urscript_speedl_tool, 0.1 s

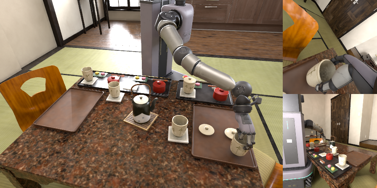R 390 574 470, 0 100 -1, 1 -1 -100, 63, tips 13 1 105, 20 77 105, 5 77 105, -9 35 49. Base. Camera 996, -2 58 81, 100 3 0

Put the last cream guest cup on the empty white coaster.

speedl(in_tool([0.000, 0.001, -0.070, 0.00, 0.00, 0.00]), a=5)
rq_move(101)
set_thumb([0.000, 0.000, 0.000])
set_index([0.000, 0.000, 0.000])
set_middle([0.000, 0.000, 0.000])
set_ring([0.000, 0.000, 0.000])
set_base([0.000, 0.000, 0.00])
